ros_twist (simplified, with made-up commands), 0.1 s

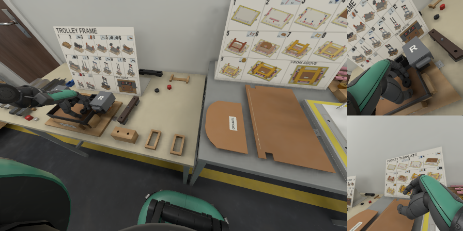R 471 -324 988, 26 84 -48, 90 -2 44, 17, tips 15 24 124, 15 69 126, 7 43 74, -10 40 66, -21 39 60. L 388 497 826, -1 0 -100, -100 -4 1, 31, tips 15 -24 124, 24 -70 125, 6 -70 125, -10 -40 66, -21 -39 59. Base. Head 14 40. Camera 183 21 1189, 57 19 -80, 24 -97 -6

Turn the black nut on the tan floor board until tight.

right_twist: {linear: {x: 0.000, y: 0.000, z: 0.000}, angular: {x: 0.00, y: 0.00, z: 0.00}}
right_gripper: {position: 0.017}
right_thumb: {thumb_x: 0.000, thumb_y: 0.000, thumb_z: 0.000}
right_index: {index_x: 0.000, index_y: 0.000, index_z: 0.000}
right_middle: {middle_x: 0.000, middle_y: 0.000, middle_z: 0.000}
right_ring: {ring_x: 0.000, ring_y: 0.000, ring_z: 0.000}
right_little: {little_x: 0.000, little_y: 0.000, little_z: 0.000}
left_twist: {linear: {x: 0.001, y: -0.004, z: 0.001}, angular: {x: -0.02, y: 0.02, z: 2.04}}
left_gripper: {position: 0.032}
left_thumb: {thumb_x: 0.000, thumb_y: 0.000, thumb_z: 0.000}
left_index: {index_x: 0.000, index_y: 0.000, index_z: 0.000}
left_middle: {middle_x: 0.000, middle_y: 0.000, middle_z: 0.000}
left_ring: {ring_x: 0.000, ring_y: 0.000, ring_z: 0.000}
left_little: {little_x: 0.000, little_y: 0.000, little_z: 0.000}
cmd_vel: {linear: {x: 0.000, y: 0.000}, angular: {z: 0.00}}
head: {pan: 0.00, tilt: 0.00}
